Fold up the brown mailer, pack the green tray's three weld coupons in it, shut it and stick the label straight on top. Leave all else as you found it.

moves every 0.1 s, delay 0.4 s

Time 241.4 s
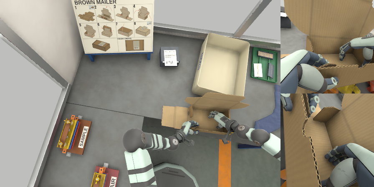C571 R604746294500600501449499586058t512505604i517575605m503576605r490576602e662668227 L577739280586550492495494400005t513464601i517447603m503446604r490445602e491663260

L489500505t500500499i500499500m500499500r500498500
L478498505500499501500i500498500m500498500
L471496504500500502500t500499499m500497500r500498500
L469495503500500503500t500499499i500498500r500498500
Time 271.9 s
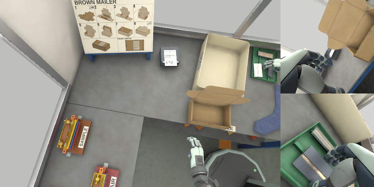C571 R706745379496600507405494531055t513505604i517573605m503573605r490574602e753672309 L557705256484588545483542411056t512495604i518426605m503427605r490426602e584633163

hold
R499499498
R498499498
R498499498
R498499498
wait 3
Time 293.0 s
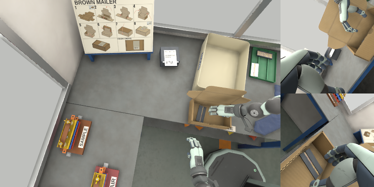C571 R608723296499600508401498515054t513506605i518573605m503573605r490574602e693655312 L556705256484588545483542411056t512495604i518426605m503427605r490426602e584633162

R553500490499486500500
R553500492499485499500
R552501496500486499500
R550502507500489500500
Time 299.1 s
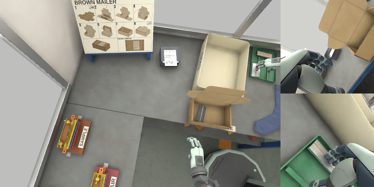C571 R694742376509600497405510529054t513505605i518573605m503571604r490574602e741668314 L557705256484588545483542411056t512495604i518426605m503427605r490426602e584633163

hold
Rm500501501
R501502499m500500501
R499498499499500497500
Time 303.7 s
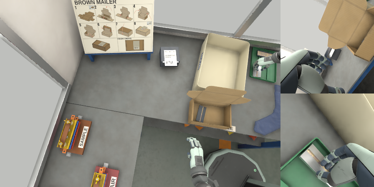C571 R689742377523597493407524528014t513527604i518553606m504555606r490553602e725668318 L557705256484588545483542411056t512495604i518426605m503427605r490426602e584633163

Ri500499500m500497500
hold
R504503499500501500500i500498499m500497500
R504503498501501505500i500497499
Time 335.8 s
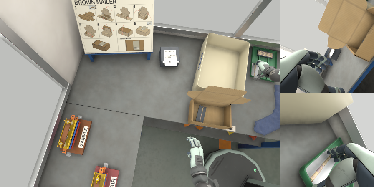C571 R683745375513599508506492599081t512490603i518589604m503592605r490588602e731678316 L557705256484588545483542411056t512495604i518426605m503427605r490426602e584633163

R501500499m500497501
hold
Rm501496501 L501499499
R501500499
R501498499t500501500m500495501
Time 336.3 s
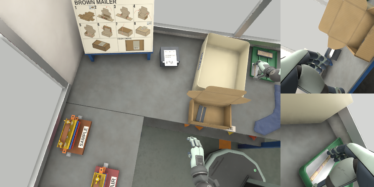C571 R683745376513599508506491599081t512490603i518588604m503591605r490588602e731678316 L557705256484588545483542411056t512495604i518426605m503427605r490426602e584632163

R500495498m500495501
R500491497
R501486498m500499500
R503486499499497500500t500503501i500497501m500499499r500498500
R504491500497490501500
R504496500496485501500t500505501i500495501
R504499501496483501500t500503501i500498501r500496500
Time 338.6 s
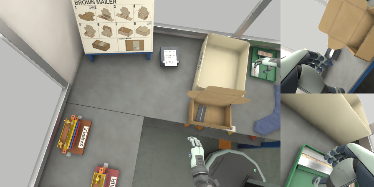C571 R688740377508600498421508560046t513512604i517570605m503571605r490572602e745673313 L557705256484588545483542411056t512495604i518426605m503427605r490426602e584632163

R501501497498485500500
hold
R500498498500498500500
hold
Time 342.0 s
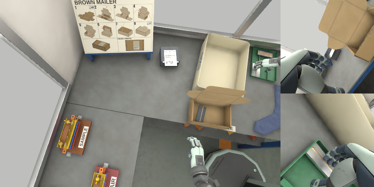C571 R690742376510599501405510529045t513508604i518566605m504566606r490571602e739673315 L557705256484588545482542411056t512495604i518426605m503427605r490426602e584632163

R502505498m500503500
R504505497500500500500m500503500
R505505497
R506504497
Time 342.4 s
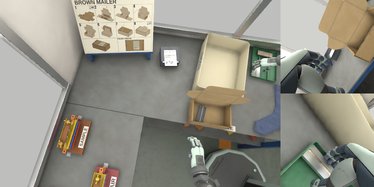C571 R687743378508600501405507529048t513508604i518570605m504568606r490571602e738674315 L557705256484588545483542411056t512495604i518426605m503427605r490426602e584632163

R506504497m500502501
R507504497i500497500
R508504496
R508505496i500496500
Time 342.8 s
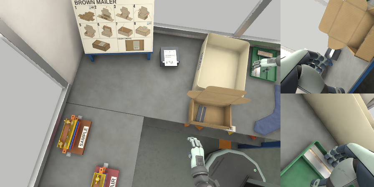C571 R688744377507600502404506529051t513508604i518572605m504570605r490571602e739674315 L557705256484588545483542411056t512495604i518426605m503427605r490426602e584632163

R507505497m500497501
Ri500495500
Rm500495500
Rm500494500
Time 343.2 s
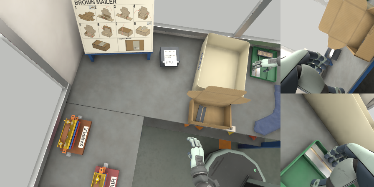C571 R689744377506600502404505529053t513508604i518573605m503574605r490571602e741674314 L557705256484588545483542411056t512495604i518426605m503427605r490426602e584632163

Ri500495500m500493500
R507505497m500493500
R509505497m500492500
R510505497
R510505497
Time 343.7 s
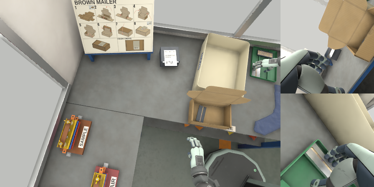C571 R690743377506600502404505529052t513508604i518571605m503574605r490571602e741674314 L557705256484588545483542411056t512495604i518426605m503427605r490426602e584632163

Rm500493499
R507506498i500498500
hold
hold
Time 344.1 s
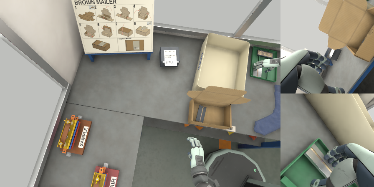C571 R692743377506600502404505529050t513508604i518569605m503572606r490571602e742674314 L557705256484588545483542411056t512495604i518426605m503427605r490426602e584632163

R503504498i500499501m501494500
R500503499499500498500
R497504499499500499500
R495505499498500501500m500497500
R494505499
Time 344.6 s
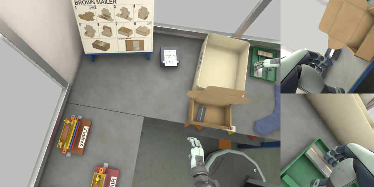C571 R692743377506600502404505529049t513508604i518569605m503570605r490571602e742674314 L557705256484588545483542411056t512495604i518426605m503427605r490426602e584632163

R495505499i500501499m500503501
R498504499i500502499m500505502
Rm500506502
R503503498m500506502
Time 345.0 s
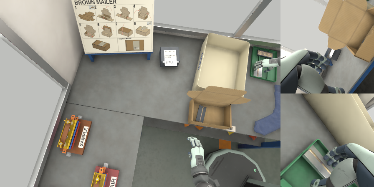C571 R689744377504600501404504529045t513508604i518569606m503564604r490571602e740674314 L557705256484588545483542411056t512495604i518426605m503427605r490426602e584632163

R504503498m500505501
hold
R502502498m500503500
hold
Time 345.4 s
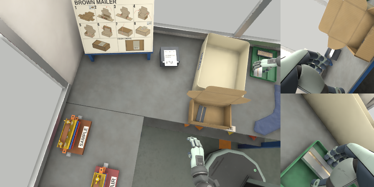C571 R689745377505600501404504528049t513508604i518570605m504568605r490571602e739675315 L557705256484588545483542411056t512495604i518426605m503427605r490426602e584632163

hold
R502500503501500498500
R503499508503500498500
R504499513504502498500
R505499515503504499500i500498500
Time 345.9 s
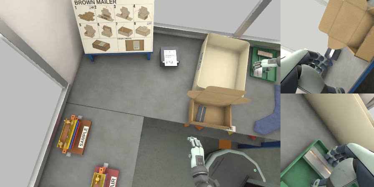C571 R689745377505600501404504528050t513508604i518571605m504571605r490571602e740675315 L557705256484588545483542411056t512495604i518426605m503427605r490426602e584632163

R506499514501506499500
R506499511500506499500m499500500
R506500505500506500500i500499501
R505500500500506500500m500499500
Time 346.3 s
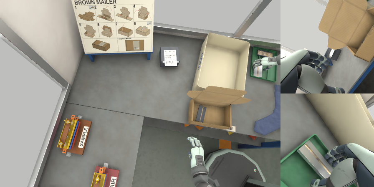C571 R691745383507600505405505531051t513508604i518571605m504572605r490571602e737675315 L557705256484588545483542411056t512495604i518426605m503427605r490426602e584632163

R505500497501506500500m500498500
R505500497501506500500i499498500
R505501497500506499500m500497500
R504501497500505499500
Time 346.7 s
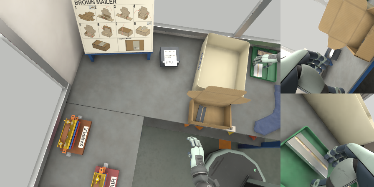C571 R692744386507600504408505540051t513508604i518571606m503573605r490571602e735675316 L557705256484588545483542411056t512495604i518426605m503427605r490426602e584632163

hold
R503500498500501500500m500497500
hold
Rm500496499
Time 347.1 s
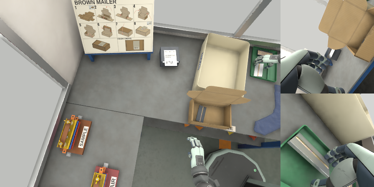C571 R694744385508600504412505547051t513508604i517571606m503572605r490571602e740675314 L557705256484588545483542411056t512495604i518426605m503427605r490426602e584632163

Ri500497499
R502500498500500500500
R502499498502500505500m501496500
R503497498505500509500
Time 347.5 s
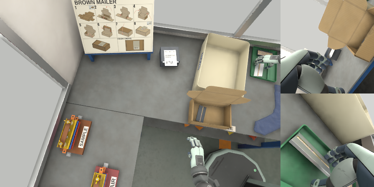C571 R694744385507600504412505548051t513508604i517571606m503572605r490571602e741675314 L557705256484588545483542411056t512495604i518426605m503427605r490426602e584632163

R504496497506500511500
R503497497506500510500
R501497498504500507500i500501501
R500499498i500502501
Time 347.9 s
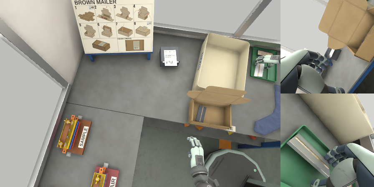C571 R695744385499600509412495548049t513508604i517569605m504570605r490571602e745675313 L557705256484588545483542411056t512495604i518426605m503427605r490426602e584632163

Rm500501500
Rm499502500
Rm499503500
hold
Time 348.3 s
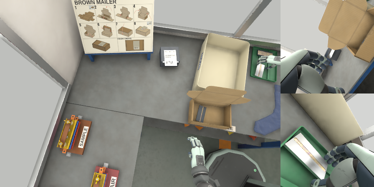C571 R695743385491599513413486548048t513508604i517570606m504568605r490571602e751676310 L557705256484588545483542411056t512495604i518426605m503427605r490426602e584632163

Rm500501500
R501499498
hold
hold
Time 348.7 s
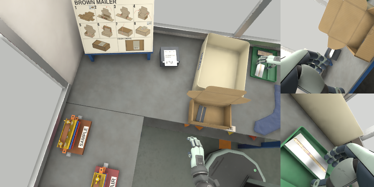C571 R695744385491599513413486547050t513508604i517571606m503571605r490571602e751676310 L557705256484588545483542411056t512495604i518426605m503427605r490426602e584632163

hold
R498498498499498499500t500497500i500503500m500503500r500503500
R496498496499496498500
R493499490498496496500
R492500484498497494500e498502500
R491501482497497494500
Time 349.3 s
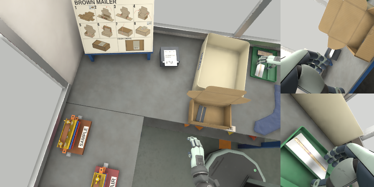C571 R695744384492599512412487546053t513507604i517572606m503572605r490573603e751676310 L557705256484588545483542411056t512495604i518426605m503427605r490426602e584632163

R492501483497497494500
R494500489
hold
R500500498
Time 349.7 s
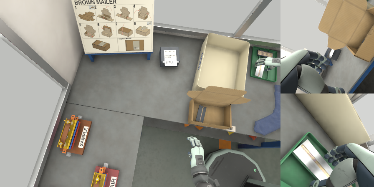C571 R692744379498600509410495542055t513506604i517573606m503573605r490574602e750676310 L557705256484588545483542411056t512495604i518426605m503427605r490426602e584633163

R500499499
hold
hold
hold
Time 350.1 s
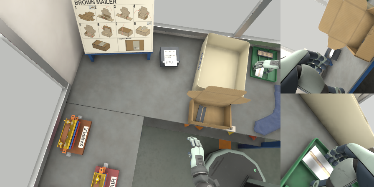C571 R690745377501600507409498541055t513506604i517573606m503573605r490574602e750676311 L557705256484588545483542411056t512495604i518426605m503427605r490426602e584632163

hold
hold
R500499499
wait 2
Rt500504500i500498500m500497500r500497500
Rt500508500i500495500m500493500r500494500
Rt500511500i500492500m500490500r500491500
Rt500510500i500490500m500489500r500489500
Rt500499500i500497500m501500500r500495500
Rt500507499m500500499r500499499
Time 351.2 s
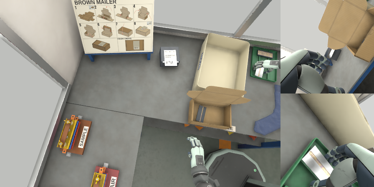C571 R690745377501600507409498541052t513507604i517572606m503572605r490572602e750676311 L557705256484588545483542411056t512495604i518426605m503427605r490426602e584632163

Rt501517497i500495499m500498499r500498499
Rt501522496i500492499m500495499
Rt501520496i500491498r500498500
Rt501521496i500489498m500492499
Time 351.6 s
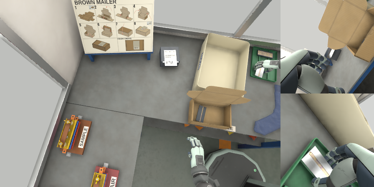C571 R690745377501600507409498541043t513511605i517566606m504567605r489565603e750676311 L557705256484588545483542411056t512495604i518426605m503427605r490426602e584632163

hold
R499498499
R500497499r500497499
R500494500
R500491500
R500488499
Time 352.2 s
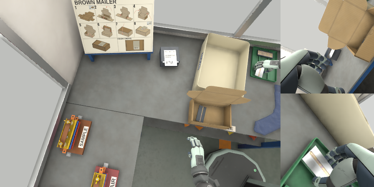C571 R691745377501600507409498541040t513514604i518566605m503566605r489566602e750676311 L557705256484588545483542411056t512495604i518426605m503427605r490426602e584632163

R501489499
hold
R500497498
hold
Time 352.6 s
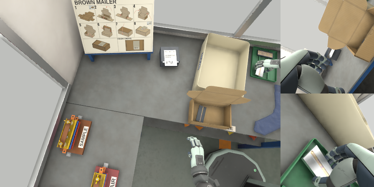C571 R690743377501600507409498541040t513514605i518566605m503566606r489564601e750675311 L557705256484588545483542411056t512495604i518426605m503427605r490426602e584632163

hold
R498482491500494500500
R496468481500488500500
R492471468500486500500
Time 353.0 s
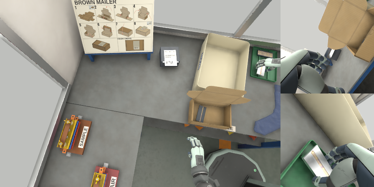C571 R690741377501600507409498541040t513514605i518566605m503566606r489564601e750674311 L557705256484588545483542411056t512495604i518426605m503427605r490426602e584632163

R489484458500487500500
R487490453500487500500
R486492452500486500500t500521495i500488498m501492497r501500501
R486492452500486500500
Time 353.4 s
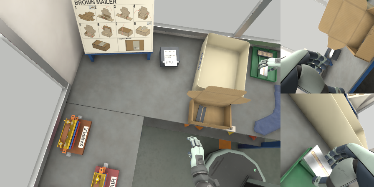C571 R688731368500600507403498526040t513514605i518566605m503566606r489564601e753672309 L557705256484588545483542411056t512495604i518426605m503427605r490426602e584632163

R486493451499486500500
R485492451499486500500
R484492453500487500500
R481493453500490500500m500491498r500498500
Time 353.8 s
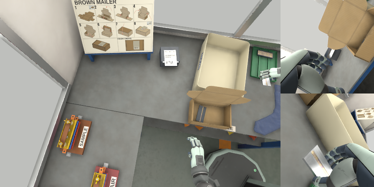C571 R683729350499600508400498508040t512514604i518566605m504567605r490564602e760670305 L557705256484588545483542411056t512495604i518426605m503427605r490426602e584632163

R479494453500494500500
R477494454500496500500
R476495455500497501500
R476495456500497501500
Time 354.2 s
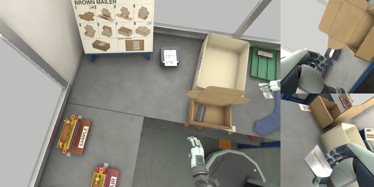C571 R674726327498600507401499488040t512514604i518566605m504567605r490564602e762670304 L557705256484588545483542411056t512495604i518426605m503427605r490426602e584632163

R476495455500497500500
R474495456499496500500e469505517 Le499501500
R471495460
R464496468500501500500
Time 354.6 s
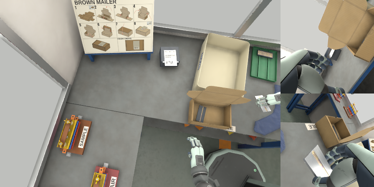C571 R664724307497600507401498483040t512514604i518566605m504567605r490563602e757670307 L557705256484588545483542411056t512495604i518426605m503427605r490426602e584633163

R456495478501506501500
R453497490500511501500
R452498499500513500500
R451497505500514500500t502521495
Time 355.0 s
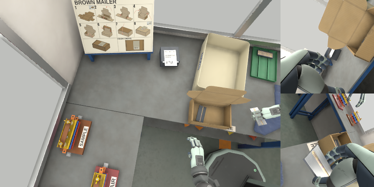C571 R652723293497600506402499481040t512514604i518566605m504567605r490563602e741671314 L557705256484588545483542411056t512495604i518426605m503427605r490426602e584633163

R452498507501514500500e445501498
R451498510502515501500
R453499512502515500500
R454499516503516500500
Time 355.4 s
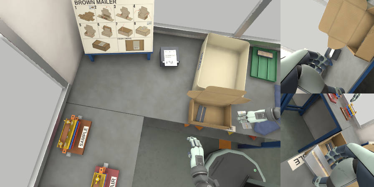C571 R630722291499600507400499500040t512514604i518566605m504567605r490563602e715670318 L557705256484588545483542411056t512495604i518426605m503427605r490426602e584633162

R458500516504516500500
R474499511503510500500
hold
hold
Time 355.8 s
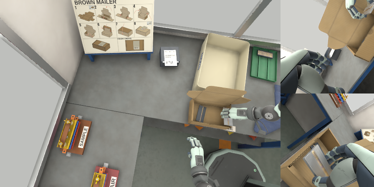C571 R607722298501600510403499526040t513514604i518566605m504567605r490563602e693669314 L557705256484588545483542411056t512495604i518426605m503427605r490426602e584633162

R503499500501500501500
R502499500
hold
hold
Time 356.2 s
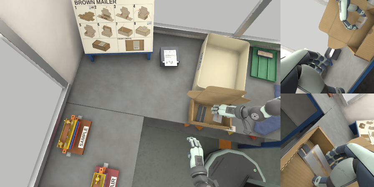C571 R602722299502599512405498531040t513514604i518566605m504567605r490563602e686668311 L557705256484588545483542411056t512495604i518426605m503427605r490426602e584632162

hold
R502499500e499504500
R503499501e500504501
Re500502501
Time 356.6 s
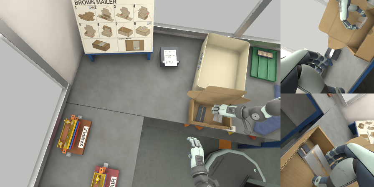C571 R602723299502599512405498531040t513514604i518566605m504567605r490563602e686668311 L557705256484588545483542411056t512495604i518426605m503427605r490426602e584633162

hold
R501499499
hold
R504505500500499499500
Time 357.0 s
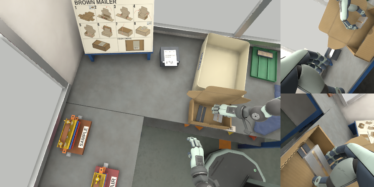C571 R603723300502599512405498531040t513514604i518566605m504567605r490563602e687668311 L557705256484588545483542411056t512495604i518426605m503427605r490426602e584632162

R509515502501497498500
R510525503501497498500
R506530502
R503532500e502522499
R501532500
